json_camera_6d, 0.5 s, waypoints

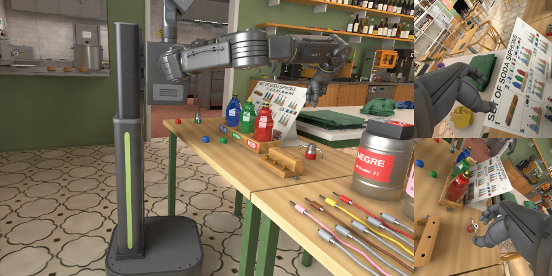R 370 -123 965, -5 96 28, 9 -27 96, 36, tips 12 15 105, 20 64 105, 5 63 105, -8 34 55, -18 33 50. L 323 -367 1507, -5 96 27, -96 -12 25, 50, tips 12 -8 104, 20 -70 105, 5 -71 105, -8 -34 55, -18 -33 50. Base. Camera 1123, 5 -96 -28
{"right": {"position": [0.370, -0.123, 0.965], "rotation": [-0.995, -0.072, 0.074, 0.091, -0.274, 0.958], "gripper": 0.036, "thumb": [0.012, 0.015, 0.105], "index": [0.020, 0.064, 0.105], "middle": [0.005, 0.063, 0.105], "ring": [-0.008, 0.034, 0.055], "little": [-0.018, 0.033, 0.050]}, "left": {"position": [0.323, -0.367, 1.507], "rotation": [-0.273, 0.244, -0.931, -0.961, -0.118, 0.251], "gripper": 0.050, "thumb": [0.012, -0.008, 0.104], "index": [0.020, -0.070, 0.105], "middle": [0.005, -0.071, 0.105], "ring": [-0.008, -0.034, 0.055], "little": [-0.018, -0.033, 0.050]}, "base": [0.000, 0.000, 0.000]}

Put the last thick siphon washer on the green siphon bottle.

{"right": {"position": [0.370, -0.123, 0.965], "rotation": [-0.995, -0.072, 0.073, 0.090, -0.273, 0.958], "gripper": 0.036, "thumb": [0.013, 0.015, 0.105], "index": [0.020, 0.064, 0.105], "middle": [0.005, 0.063, 0.105], "ring": [-0.008, 0.033, 0.055], "little": [-0.018, 0.033, 0.049]}, "left": {"position": [0.340, -0.372, 1.631], "rotation": [-0.281, 0.250, -0.927, -0.958, -0.125, 0.257], "gripper": 0.050, "thumb": [0.012, -0.008, 0.104], "index": [0.020, -0.070, 0.105], "middle": [0.005, -0.071, 0.105], "ring": [-0.008, -0.034, 0.055], "little": [-0.018, -0.033, 0.050]}, "base": [0.000, 0.000, 0.000]}
